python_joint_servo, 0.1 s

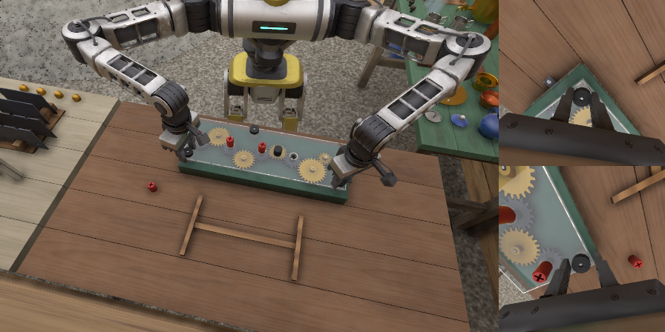R joints 94 58 -95 117 -89 88 -9, 391 -227 922, 0 0 -100, 92 -38 0, 40. L joints 105 44 -110 99 -81 79 -100, 461 202 921, 0 0 -100, 47 -88 0, 28. Torso joints 378. Base. Camera 809 -50 1559, -51 0 -86, -4 100 2
right.servo_j([1.641, 1.007, -1.659, 2.035, -1.547, 1.531, -0.151])
right.gripper.move(0.040)
left.servo_j([1.826, 0.763, -1.922, 1.723, -1.411, 1.373, -1.745])
left.gripper.move(0.028)
torso.move(0.378)
base.move(0.000, 0.000, 0.000)

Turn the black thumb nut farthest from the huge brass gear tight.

right.servo_j([1.639, 1.007, -1.657, 2.039, -1.547, 1.532, -0.244])
left.servo_j([1.829, 0.765, -1.926, 1.727, -1.410, 1.372, -1.858])
left.gripper.move(0.000)
